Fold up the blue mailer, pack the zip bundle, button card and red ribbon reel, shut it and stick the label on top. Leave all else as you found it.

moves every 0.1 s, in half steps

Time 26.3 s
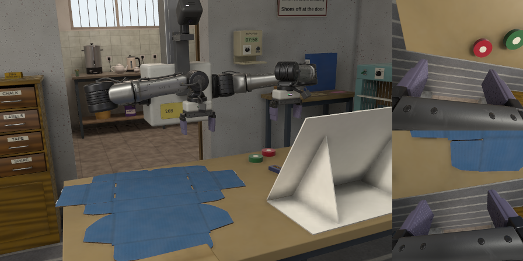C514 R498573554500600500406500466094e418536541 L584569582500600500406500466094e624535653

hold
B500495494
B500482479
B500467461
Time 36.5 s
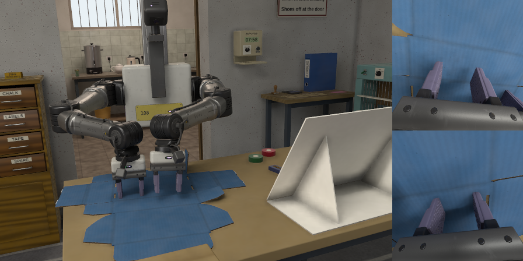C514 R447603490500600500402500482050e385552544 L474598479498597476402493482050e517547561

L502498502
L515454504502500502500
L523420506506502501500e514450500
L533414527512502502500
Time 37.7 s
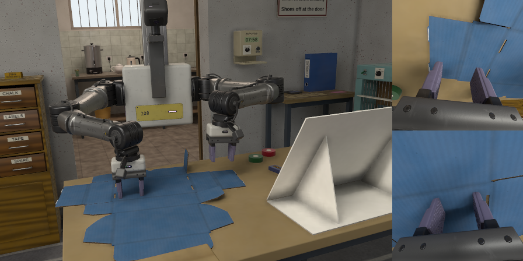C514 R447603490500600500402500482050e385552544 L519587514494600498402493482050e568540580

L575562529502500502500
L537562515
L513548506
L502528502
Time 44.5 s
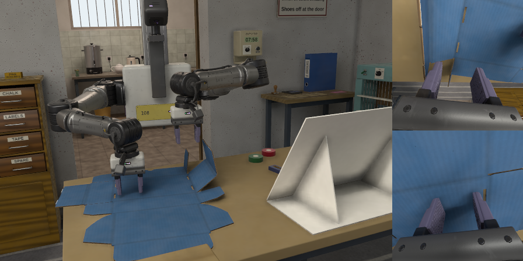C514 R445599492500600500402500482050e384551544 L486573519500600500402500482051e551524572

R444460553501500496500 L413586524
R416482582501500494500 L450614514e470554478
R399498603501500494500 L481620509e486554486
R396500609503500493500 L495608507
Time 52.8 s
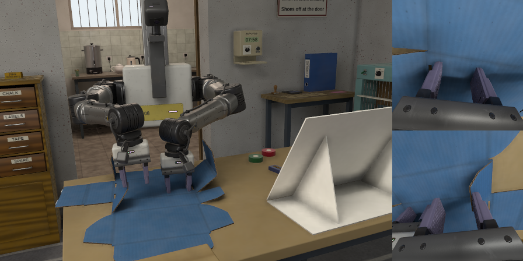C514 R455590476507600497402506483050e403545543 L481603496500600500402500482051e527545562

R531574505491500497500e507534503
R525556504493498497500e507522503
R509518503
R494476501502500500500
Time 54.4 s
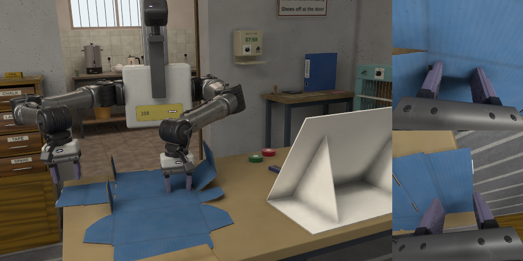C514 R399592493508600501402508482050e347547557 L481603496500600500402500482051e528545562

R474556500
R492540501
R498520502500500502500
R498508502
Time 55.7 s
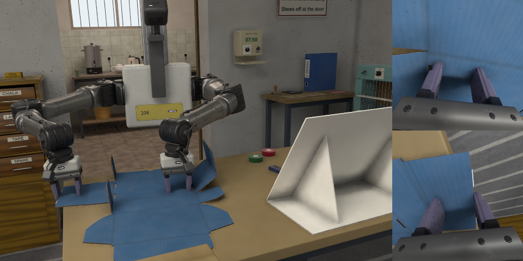C514 R399603493506600501402506482051e347552558 L481603496500600500402500482051e528545562

R509478503
R511472504500500500500
R517466505500500502500
R525462506500500502500
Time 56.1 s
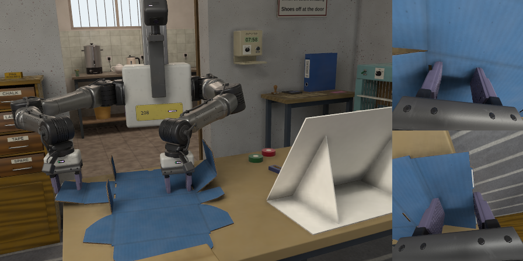C514 R400597493505600501402505483052e347550557 L481603496500600500402500482051e528545562

R538458508498500502500
R548462511498498502500
R560468511500498502500
R571482513500500502500
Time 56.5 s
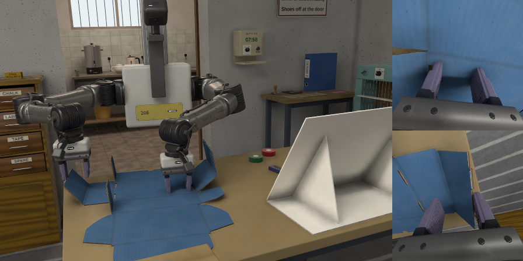C514 R408588495501600500402501482051e352546554 L481603496500600500402500482051e528545562

R571490515500500502500e537490480
R565502514e537494480
R561514513e536502482
R556528511
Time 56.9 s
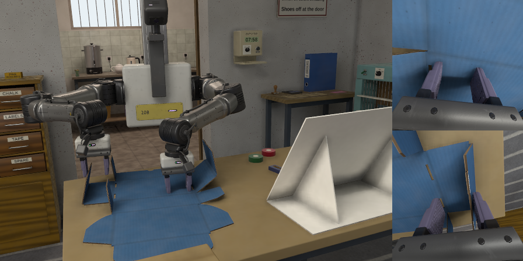C514 R422588497500600500402500482050e360545550 L481603496500600500402500482051e528545562

R546532511
R526522508
R509508505
hold
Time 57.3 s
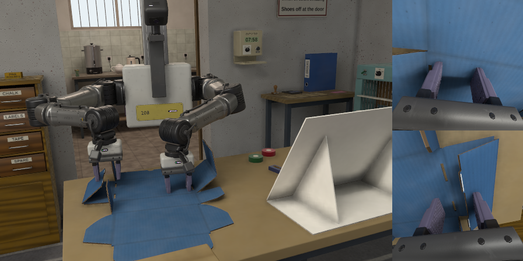C514 R429592498500600500402500482050e364547549 L481603496500600500402500482051e528545562

R498502502
R496502503500500500460
R488502500500500500460
R477502497500500500460
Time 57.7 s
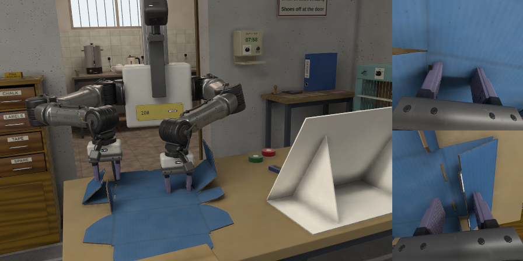C514 R428592498500600500402500482050e363547549 L481603496500600500402500482051e528545562

R461502496
R446500494
R440500493500500500460
R444500493500500500466
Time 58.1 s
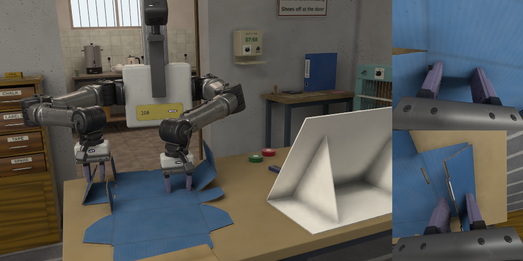C514 R418592496500600500402500482025e357548551 L481603496500600500402500482051e528545562

R457502495
R469502497
R484502500
R498502502
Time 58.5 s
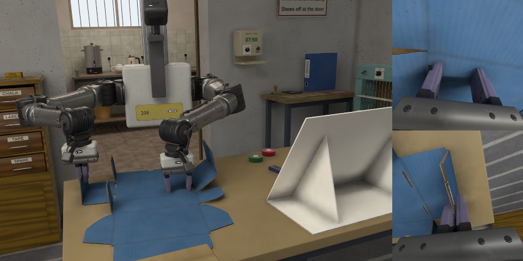C514 R411592495500600500402500482003e353548553 L481603496500600500402500482051e528545562

hold
hold
R507486503499500508500e509482495
R513466504497500517500e522470488
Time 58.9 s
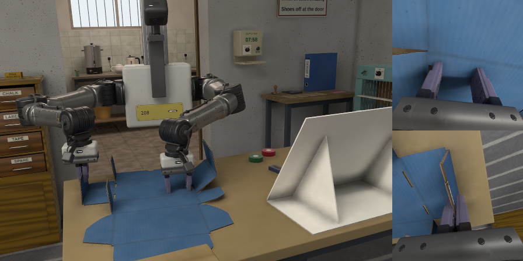C514 R411591495497600499402497482002e354546553 L481603496500600500402500482051e528545562

R530444508496500527500e545458479
R548434511495500533500e563450476
R571436513493500535500e585444473
R586448517493500535500e603438474
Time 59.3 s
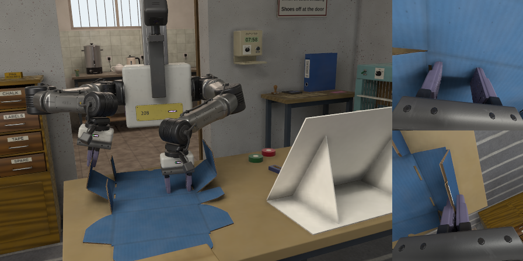C514 R420579497473596495405472483002e367536548 L481603496500600500402500482051e528545562

R588466517495500531500e608432481
R577486514496498525500e596444491
R546498511498500512500e558468497
hold
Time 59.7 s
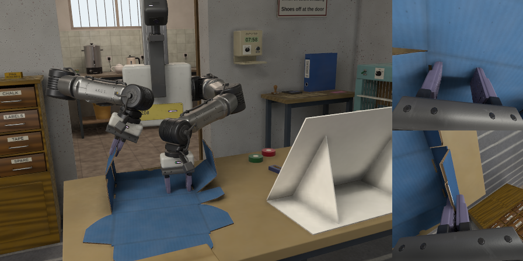C514 R434573499454588492413453484002e386525546 L481603496500600500402500482051e527545562

hold
hold
hold
R484506500502500488540 L498518502500500500531
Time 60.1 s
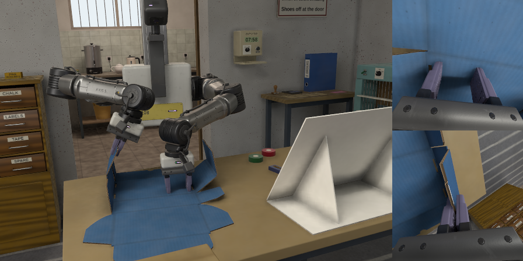C514 R434573499454589492413454484002e386524546 L481603496500600500402500482051e528545562

R467508497503500477540 L498514502
R455512495504500473540
R453516495506500471540
R452512493504500471532
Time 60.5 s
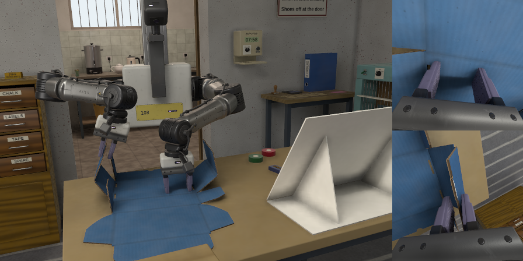C514 R426575498470595495406470483021e373527548 L481603496500600500402500482061e527545562

R456506493504500473500 L503514504
R465476495505500467500
R477446494506500463500e451490522
R529458489506500471500 L505504505
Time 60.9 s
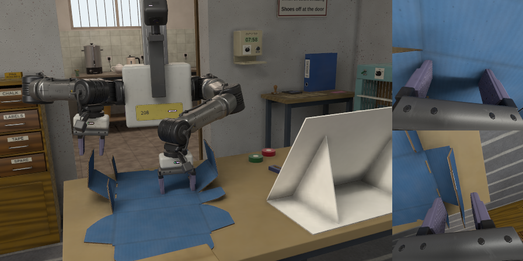C514 R418570496493600499402493482044e361529552 L480603495500600500402500483081e527545562

R587494484504500485500 L505492503
R619532484 L512472496498500500500
R610556481 L522454482494500501500
R566594484e558544481 L538462458486500502500
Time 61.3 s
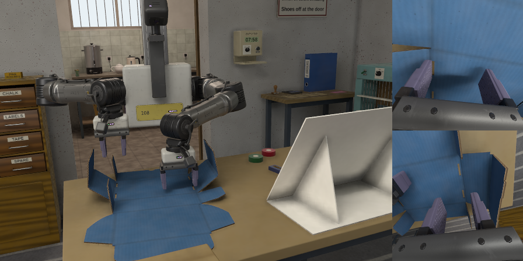C514 R439574493500600501402500482044e377532546 L483597494500600498402500482082e528542563

R522624488e524558488 L555482437480498501500
R499626494e503562495 L566494429478498501500
R497606496e504550497 L571500434482500503500
R499574496 L572508454
